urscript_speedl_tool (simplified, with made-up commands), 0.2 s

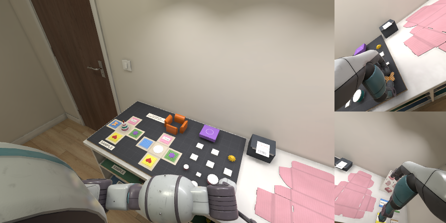R 695 189 64, 0 100 0, 63 0 77, 119, tips 21 -14 152, 30 130 154, 6 130 155. L 236 703 290, 0 100 0, -50 0 -87, 12, tips 24 -35 133, 26 -80 135, 8 -54 92. Base. Head 39 37. Camera 723, 0 60 80, 100 0 0

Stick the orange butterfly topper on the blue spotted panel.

right: speedl(in_tool([0.000, 0.000, 0.000, 0.00, 0.00, 0.00]), a=5)
right: rq_move(0)
right: set_thumb([0.000, 0.000, 0.000])
right: set_index([0.000, 0.000, 0.000])
right: set_middle([0.000, 0.000, 0.000])
left: speedl(in_tool([0.001, -0.003, 0.000, 0.06, 0.02, 0.00]), a=5)
left: rq_move(255)
left: set_thumb([0.000, -0.012, -0.001])
left: set_index([0.004, 0.013, -0.002])
left: set_middle([0.000, 0.000, -0.008])
set_base([0.000, 0.000, 0.00])
set_head([0.00, 0.00])
